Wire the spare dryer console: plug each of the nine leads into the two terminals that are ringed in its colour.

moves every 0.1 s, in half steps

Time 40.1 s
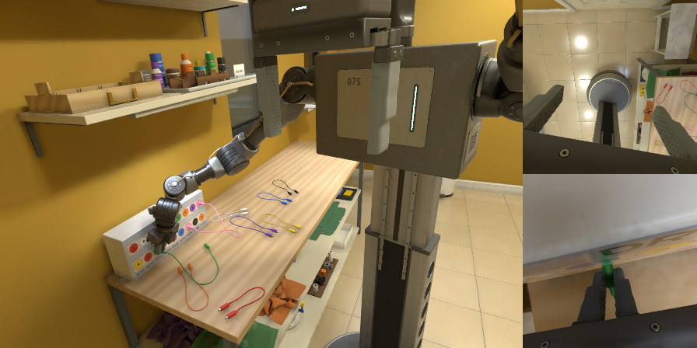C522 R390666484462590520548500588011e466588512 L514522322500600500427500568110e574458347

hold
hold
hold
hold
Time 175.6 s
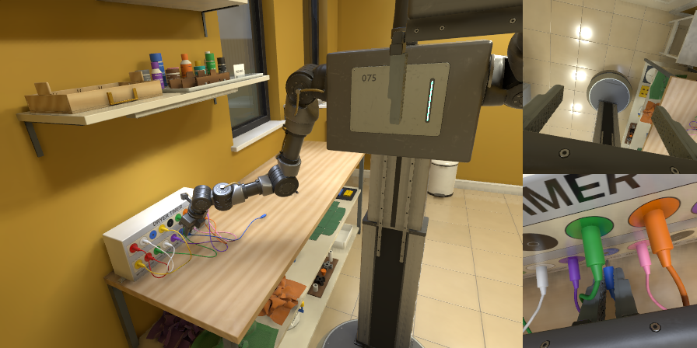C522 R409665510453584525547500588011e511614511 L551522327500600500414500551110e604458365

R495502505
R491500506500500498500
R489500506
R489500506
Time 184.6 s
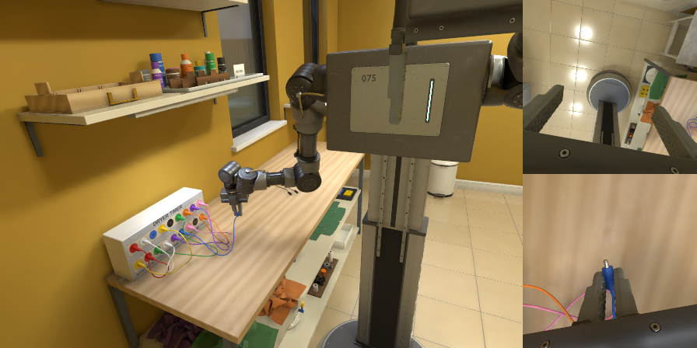C522 R459659531501598520600500495011e534614518 L551521327500600500414500551110e604458365

R406466414500422500500
R406466414498422500500
R408466414498424500500
R408468414498428502500
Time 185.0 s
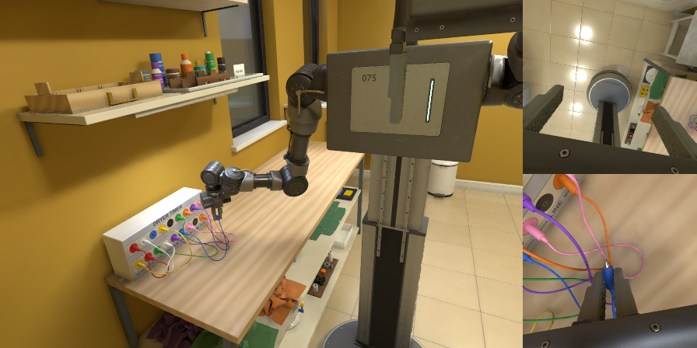C522 R440652513491598518587499549011e520615513 L551521327500600500414500551110e604458365

R406466412498434502500
R408466414500444500500
R410466414500456500500
R410466414500466500500
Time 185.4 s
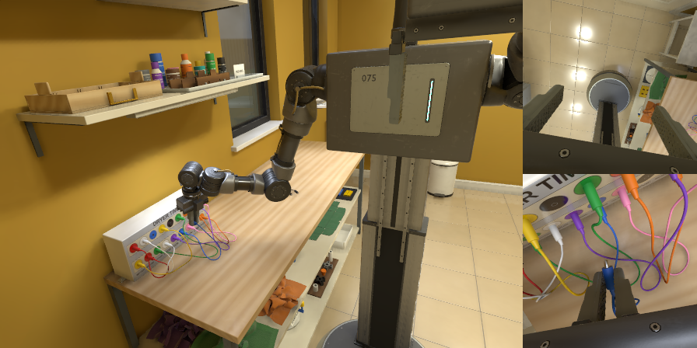C522 R420645495485598513563499578011e503614503 L551521327500600500414500551110e604458365

R408468414498472500500
R407476420498476500500
R409498442498480502500
R415522468500486502500
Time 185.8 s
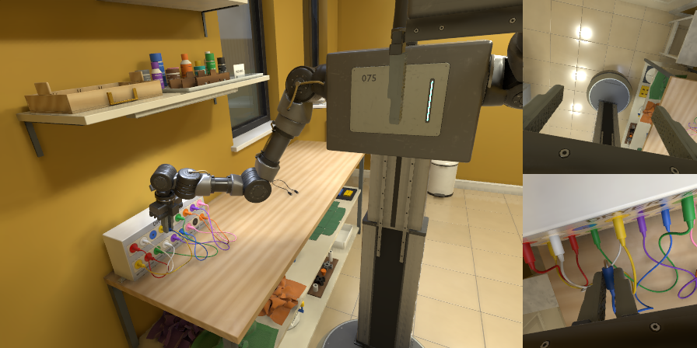C522 R401643480483598510549500587011e486607491 L551522327500600500414500551110e604458365

R440536492500492502500
R463536508
R484524511
hold
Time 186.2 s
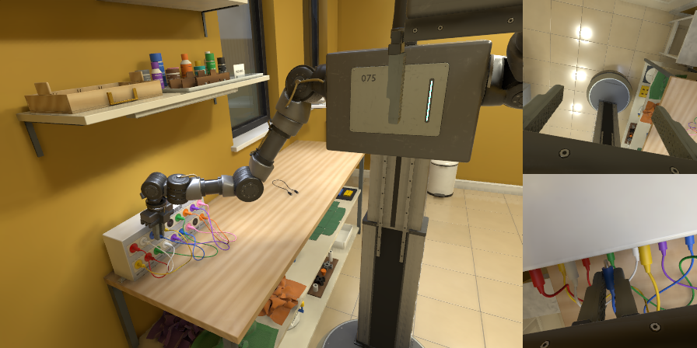C522 R394649481482598510547500588011e479604487 L551521327500600500414500551110e604458365

R502500502
hold
hold
hold
R494500503498500498500
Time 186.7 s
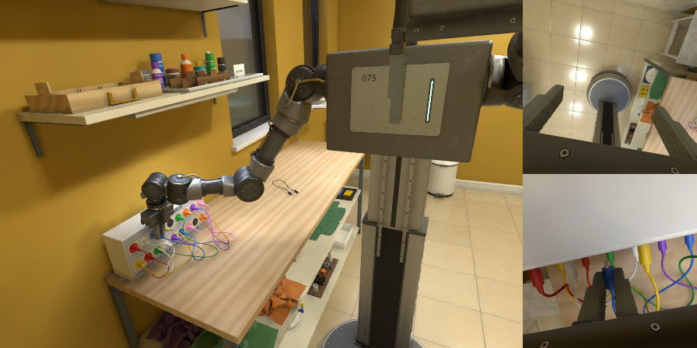C522 R394649481482598510547500588011e480604487 L551521327500600500414500551110e604458365

R491500506
R489500508
R489500508
R487498506
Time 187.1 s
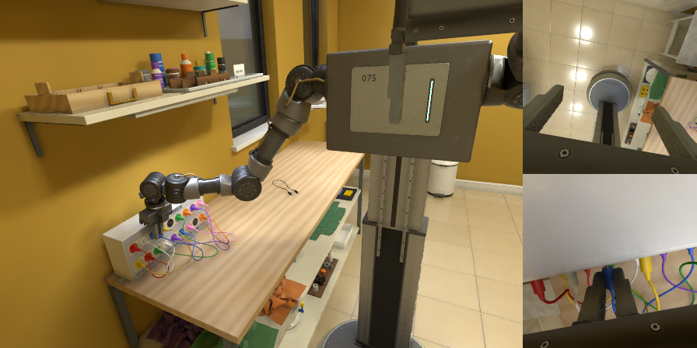C522 R392649482483598509547500588011e478602486 L551521327500600500414500551110e604458365

R489500506
R487498506500500500500
R485498507
R483498509
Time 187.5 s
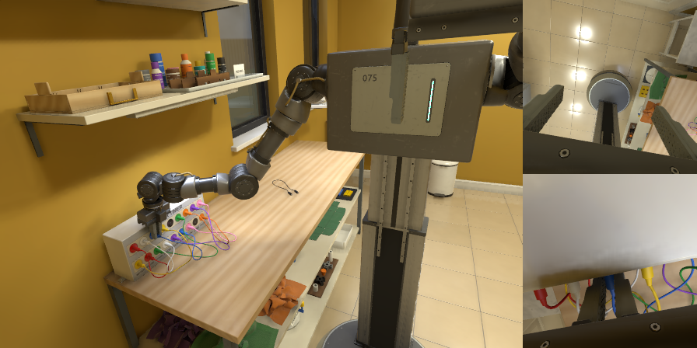C522 R390649483485598508547500588011e475601486 L551521327500600500414500551110e604458365

R479498510
hold
hold
R490498504
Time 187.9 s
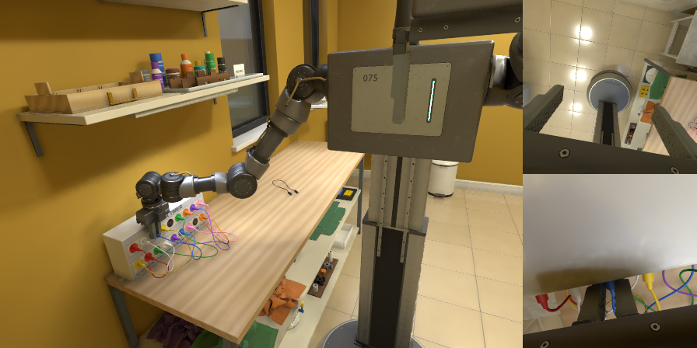C522 R389649484485599508547500588011e474600486 L552521327500600500414500551110e604458365

R494498501
R498498500 L496500503
R502498498
R504498497
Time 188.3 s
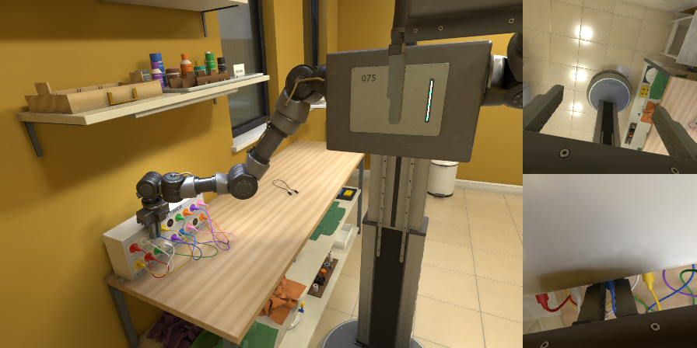C522 R389649484484598508548500588011e475601486 L551521327500600500414500551110e604458365

hold
hold
R504498499500500500515
hold
hold
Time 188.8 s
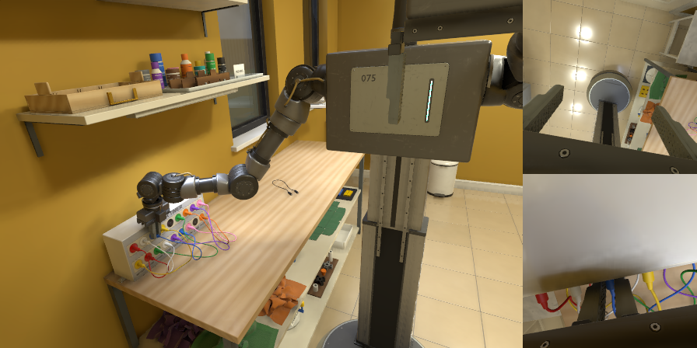C522 R389649484483598509548500588014e476601486 L551521327500600500414500551110e604458365

hold
hold
hold
R502496500
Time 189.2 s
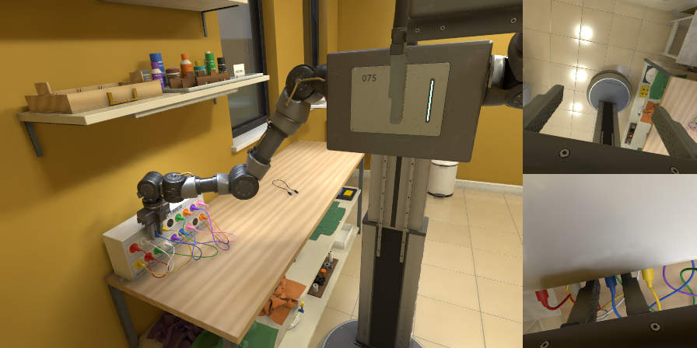C522 R390649483483598509548500588026e476601486 L551521327500600500414500551110e604458365

R511476494
R529458489
R561456490503500506500
R592466493506500511500
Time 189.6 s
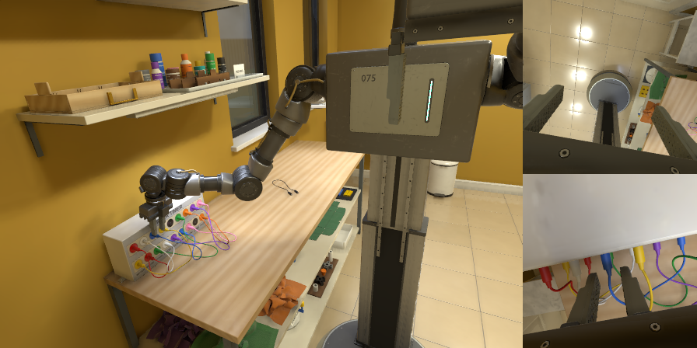C522 R396642482482598509547500588026e481604489 L551522327500600500414500551110e604458365

R609484498508500513500
R614500503509500515500
R614510505509500515500
R610512506509500515500
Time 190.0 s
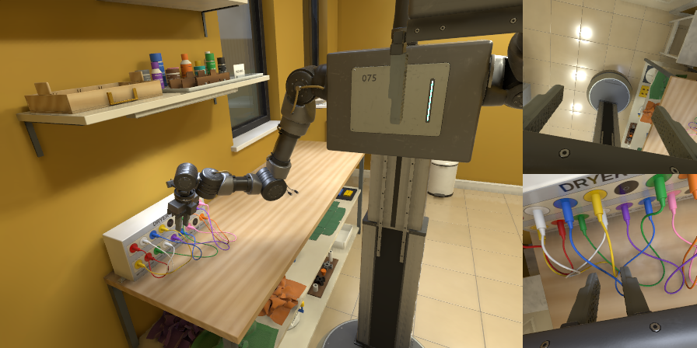C522 R419640482471594516547500588026e501612504 L551521327500600500414500551110e604458365

R610512506509500515500e579492606
R610512506507502515500e558472618
R605512507507500515500
R592510505506500513500
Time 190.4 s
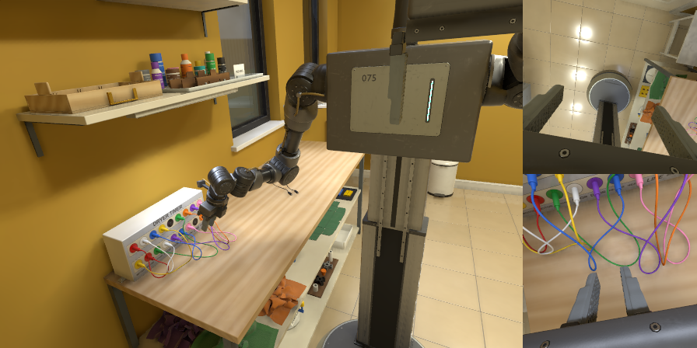C522 R441642483460589521548500588026e512606529 L551522327500600500414500551110e604458365

R574508504506500509500
R551508504503500506500
R527506502
R510502498
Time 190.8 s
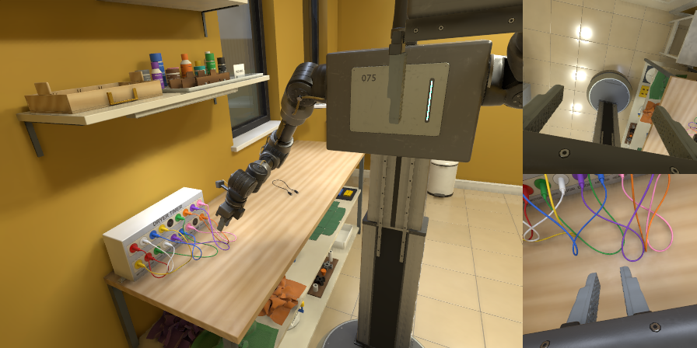C522 R452644484455586524547500588026e506596542 L551521327500600500414500551110e604458365

hold
hold
hold
B497500500
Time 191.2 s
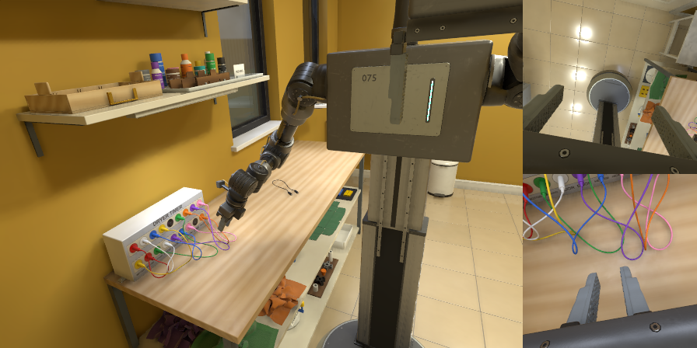C522 R453644483456587524547500588026e507596542 L551521327500600500414500551110e604458365

B489500500
B478500500
B466500500
B456500500
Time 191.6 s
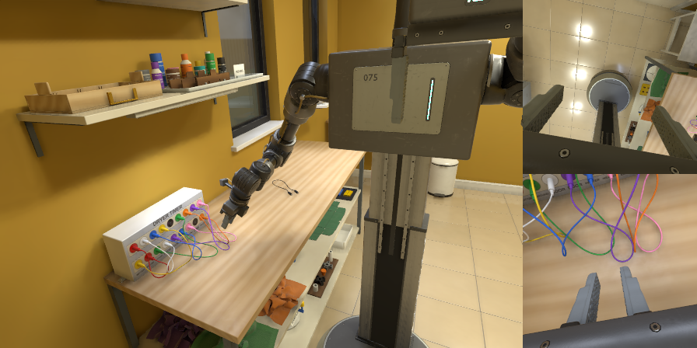C522 R456644490456587524548500588026e511597549 L554522333500600501414500551110e608458372

B447500500
B442500500
B437500500
B435500500
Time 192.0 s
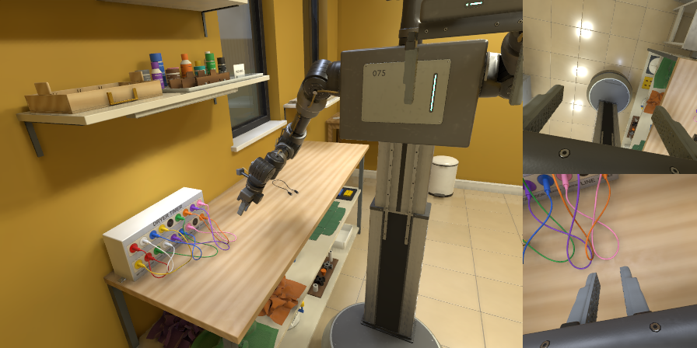C522 R470644513456587524548500588026e524597571 L568521356500600500414500552110e621458394

B435500500
B438500500
B443500500
B450500500
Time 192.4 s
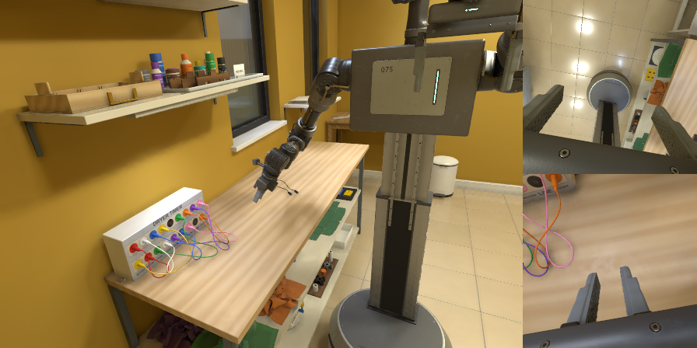C522 R484644536456587523548501588026e538597594 L583521381500600500414500552110e635458417

B458500500
B468500500
B480500500
B491500500
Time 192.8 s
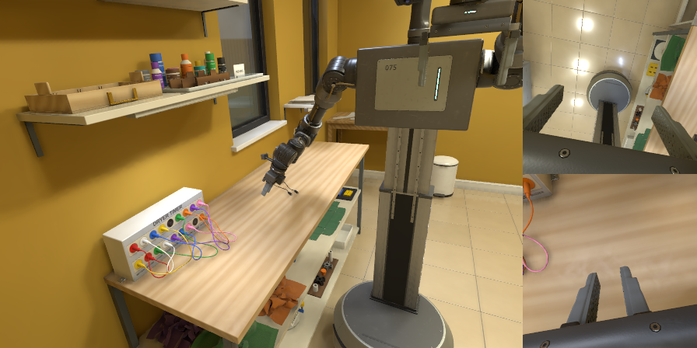C522 R492644549456587523548501588026e546597607 L590521393500600500414500551110e643458429

hold
hold
hold
hold
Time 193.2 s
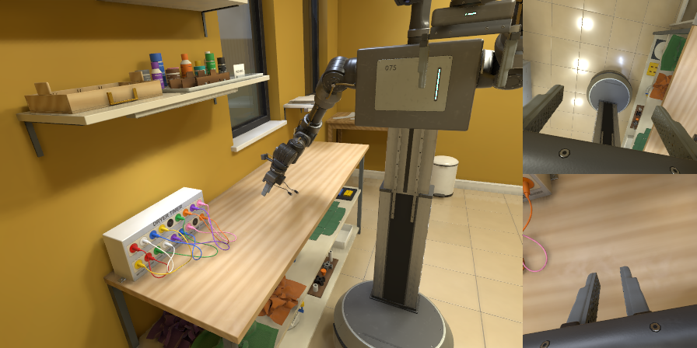C522 R491644548456587524548500588026e546597607 L589522392500600500414500551110e643458430

hold
hold
hold
hold
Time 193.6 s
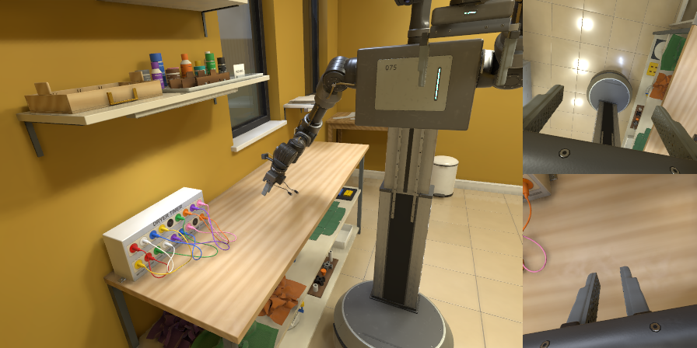C522 R492644549456587524548500588026e546597607 L590521393500600500414500552110e643458430

R511500527502486502500
R522500559503472504500
R532500580501460504500
R532500584501456506500
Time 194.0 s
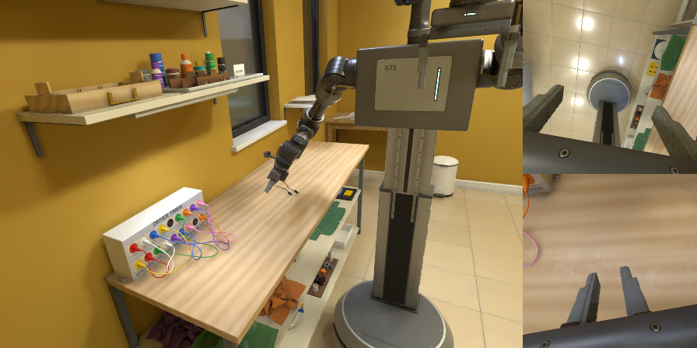C522 R495644558451586517532500595026e554588619 L589522392500600500414500551110e643458430

R532504582501452506500e560392593
R526508571501444506500e550384581
R524516561501438504500e582414553
R521520553499432504500e631466519
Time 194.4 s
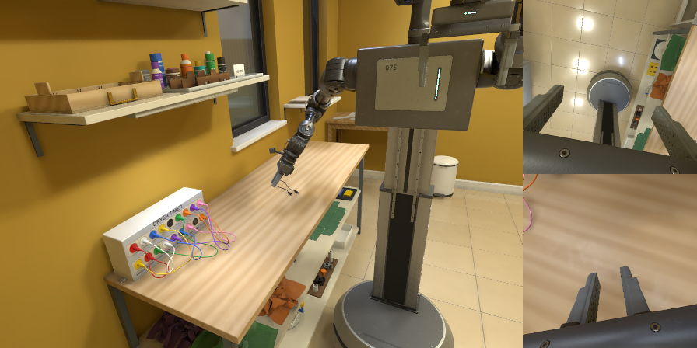C522 R501646574445584497493499600026e567567636 L590521393500600500414500551110e643458430

R527526550499424504500e641500493
R533528551499420504500e601506485
R533530549496418503500e547500492
R530532548496418501500e502496502
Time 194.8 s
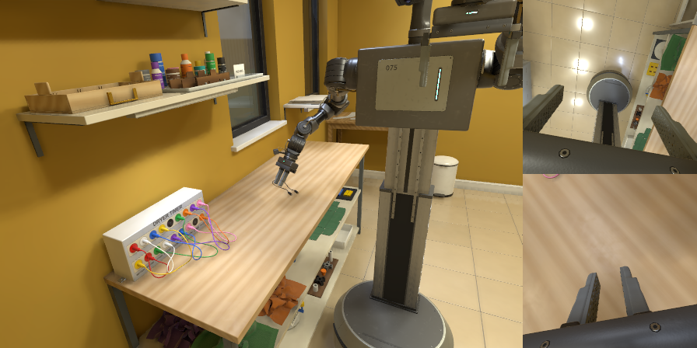C522 R507652584454582467441499581026e589566634 L590521393500600500414500551110e643458430

R528532548496418501500e467492510
R531530550496418503500e438488515
R533530551496418503500e414484517
R535530553498418500500e398494509
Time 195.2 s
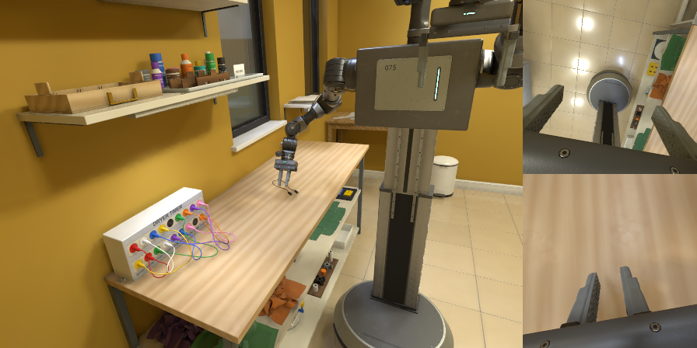C522 R514658595480581445406500534026e578564637 L589522393500600500414500552110e643458430

R536530555498418500500e390508496
R533528551498422500500e383508489
R530528548498426498500e375498482
R525522542498440498500e389490482
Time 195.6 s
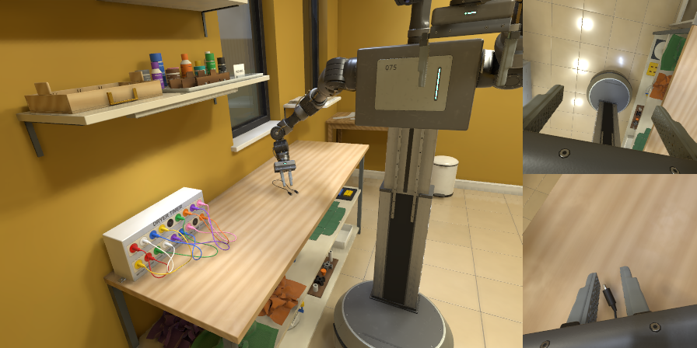C522 R521664606512579440402500480026e555565635 L590521393500600500414500552110e643458430

R518516535500454498500
R514510522502472500500
R508504509502486500500
hold
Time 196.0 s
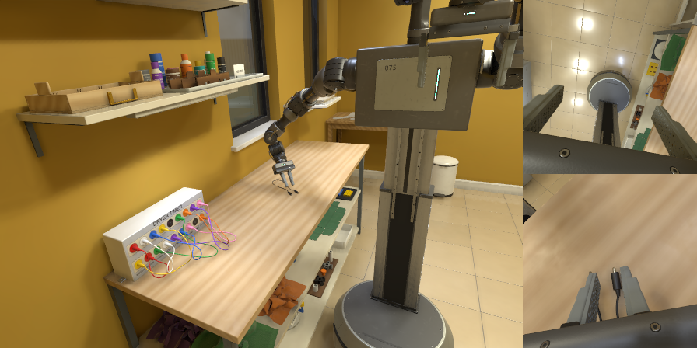C522 R524666611526579444409500458026e543563632 L589522393500600500414500552110e643458430

hold
R500502500500500500500
hold
hold
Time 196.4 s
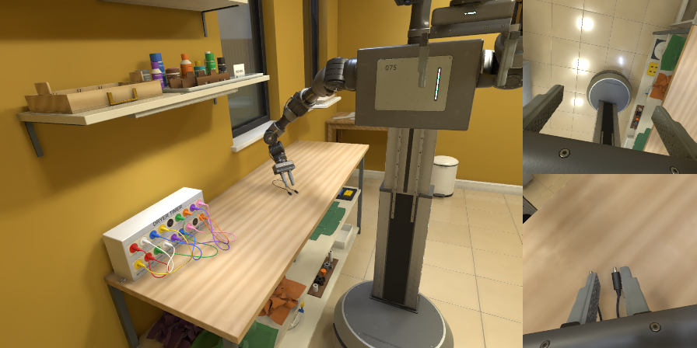C522 R524666611526579444409500458026e542563632 L590521393500600500414500552110e643458430

R497514496500502500500
R493530495500506500500
R493542495
R496544499500504500500
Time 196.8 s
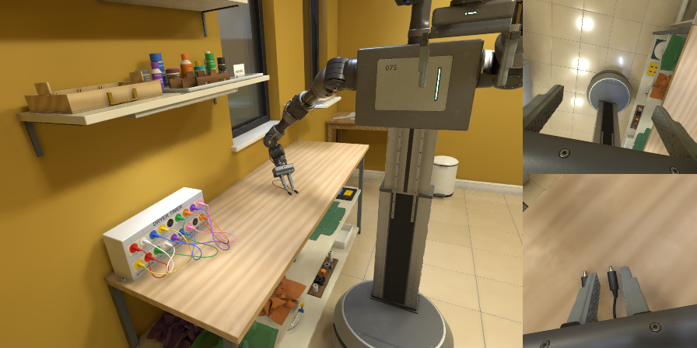C522 R523672611525579443408500460026e540568629 L590521393500600500414500551110e643458430

R498536498
R498524500
R500512500
hold
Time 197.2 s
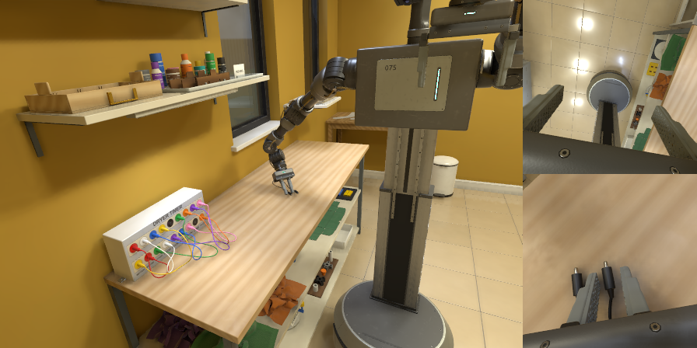C522 R522677610524579443408500461026e537573625 L590521393500600500414500552110e643458430

hold
hold
hold
R500502500500500500473
hold
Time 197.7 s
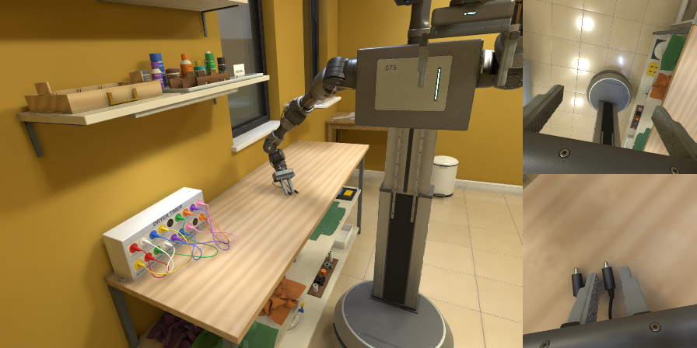C522 R522677610524579443408500461026e537573625 L590521392500600500414500552110e643458430

hold
hold
hold
hold
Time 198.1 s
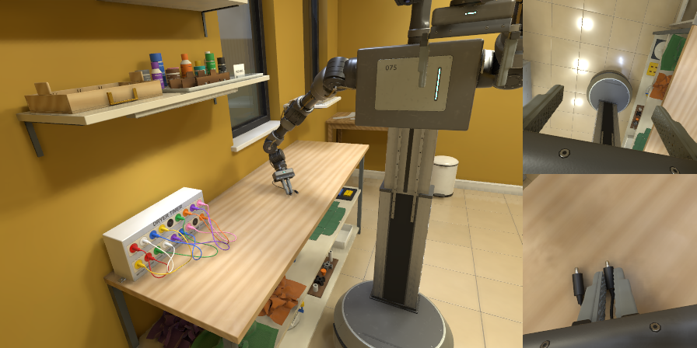C522 R523677611524579443408500461011e537573625 L590521393500600500414500552110e643458430

R497484496
R492454491500504500500
R475436470500516500500
R447436438500532500500
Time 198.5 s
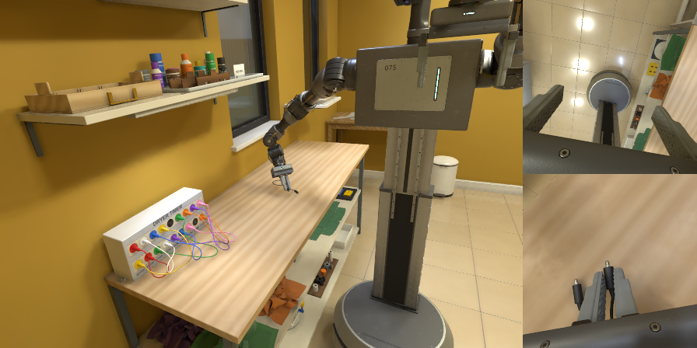C522 R519668606520579442405501468011e543567630 L589521393500600500414500552110e643458430

R425446413498546500500
R411460403498554500500
R406472400498558502500
R406476400498558502500e546564472
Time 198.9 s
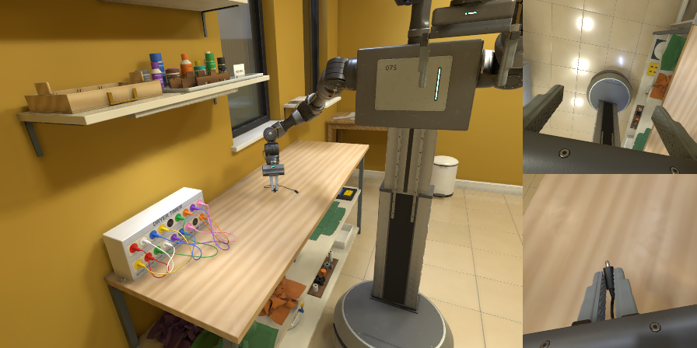C522 R500660586496579439400500506011e554572631 L590522392500600500414500551110e643458430

R408476402500558500500e534568462
R411476403500558500500
R411476403500558500500
R411476403498556500500
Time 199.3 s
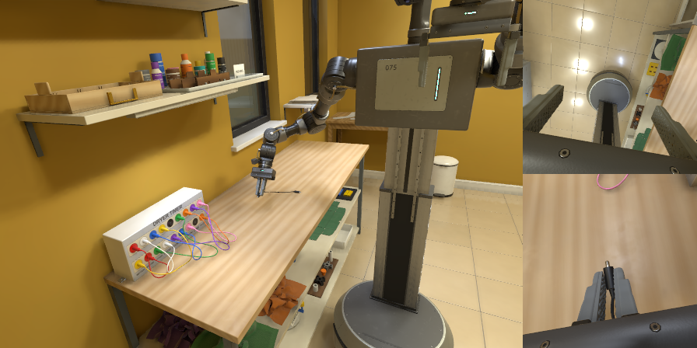C522 R481655566472579446411500546011e558585622 L590521393500600500414500551110e643458430

R409474404498556500500
R411476405500558500500
R411476407500560500500
R412476409500562500500
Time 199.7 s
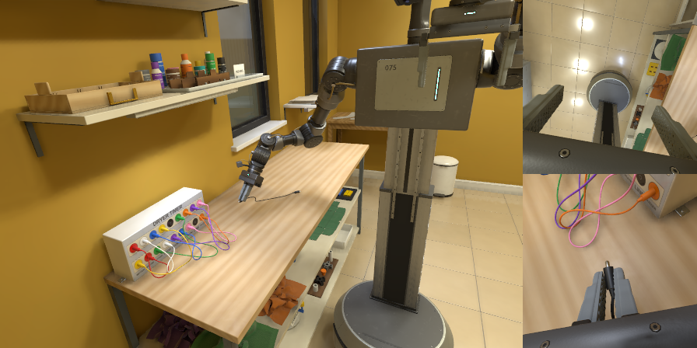C522 R462650547452579462438500578011e551598607 L590521393500600500414500552110e643458430

R417476417500566500500
R425478427502572500500
R437482442502576500500
R454486455500578500500
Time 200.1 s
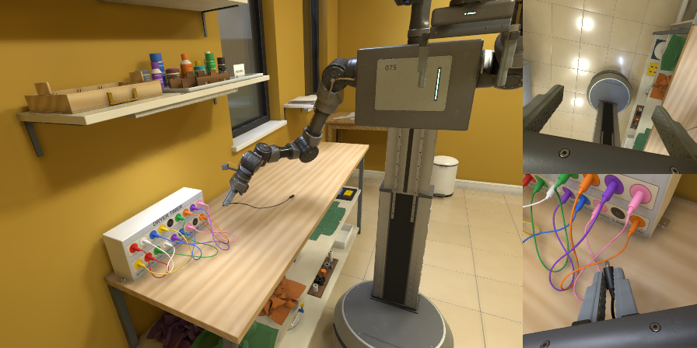C522 R447646532440579491485500599011e542608585 L590522392500600500414500552110e643458430

R464492466500580500500
R467498475502580500500
R456518489502570500500
R438546504500554500500
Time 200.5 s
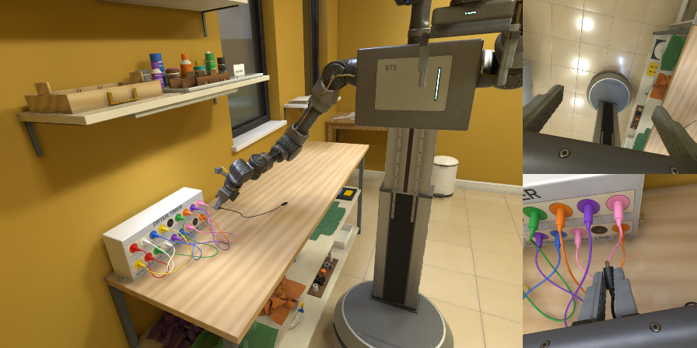C522 R438648528443579523538500592011e521602575 L590521393500600500414500551110e643458430

R429570512500534500500
R429576510500514500500e465488435
R440566504
R451552498
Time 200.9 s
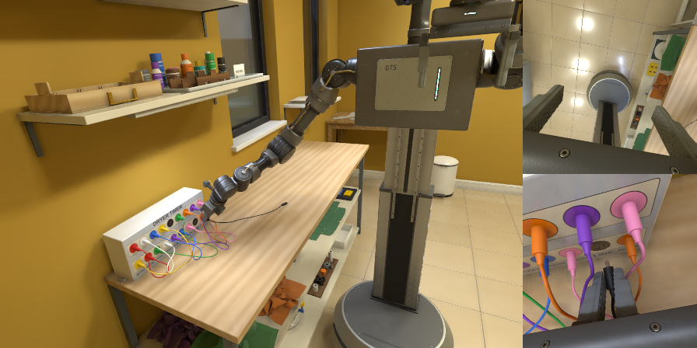C522 R424662530446579530548500587011e513599561 L590521392500600500414500552110e643458430

R470534493
R487516494
hold
R502500500500500500500
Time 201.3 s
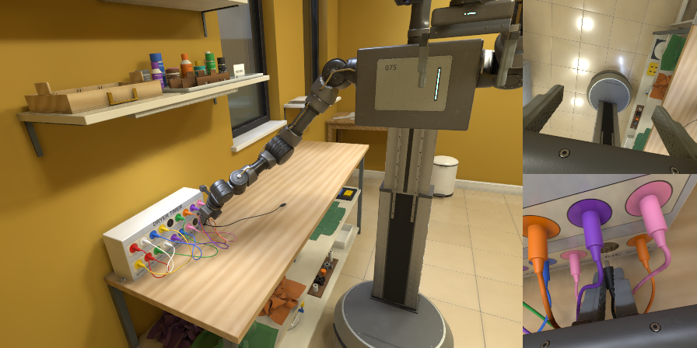C522 R421665529446579529548500588011e511598556 L590522392500600500414500552110e643458430

hold
R500500500
R494502503500500498500
R491502506
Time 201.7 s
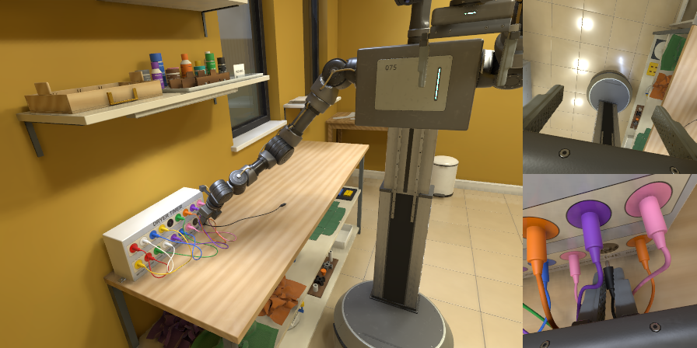C522 R420665529447579529548500588011e510597555 L590521393500600500414500552110e643458430

R489500508
R489500508
R489498506
R491500506
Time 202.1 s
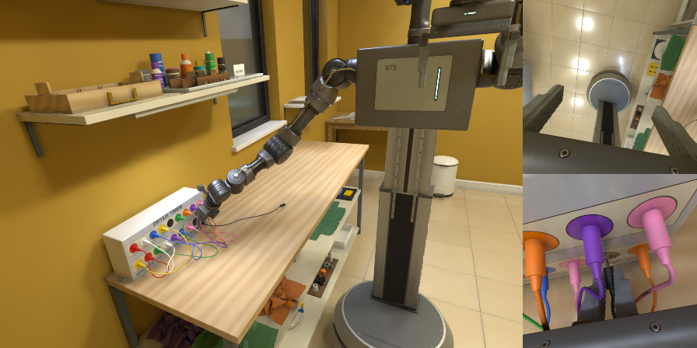C522 R418665531447579529548500588011e509596555 L590521393500600500414500551110e643458430

R491500506
R490500504
R489500506
R489500506
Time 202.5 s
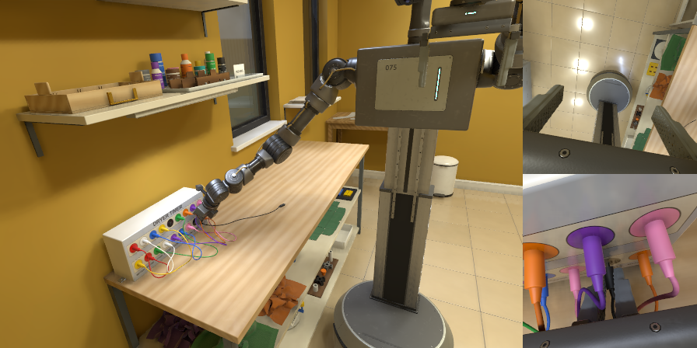C522 R417665532447580529548500588011e508596554 L590521392500600500414500552110e643458430

R487500506
R485500507
R481500509
R479500510
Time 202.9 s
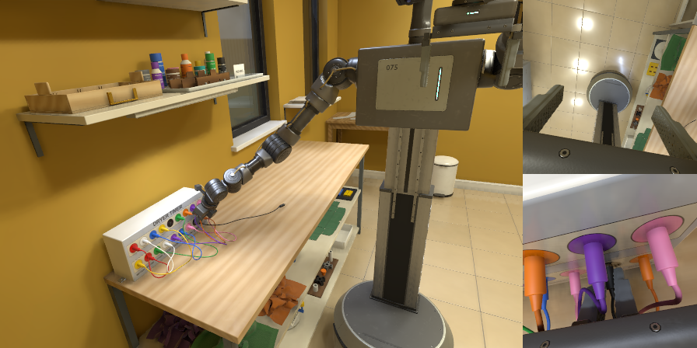C522 R415665532447580529548499588011e507595553 L590521392500600500414500551110e643458430

hold
hold
R490500504
R496500501
R502500498
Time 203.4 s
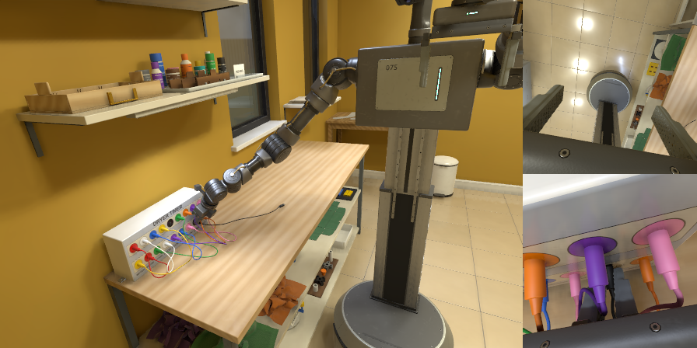C522 R415665532447580529548500588011e507595553 L590522392500600500414500551110e643458430

R505500495
R508498497
R508498497500500498500
hold
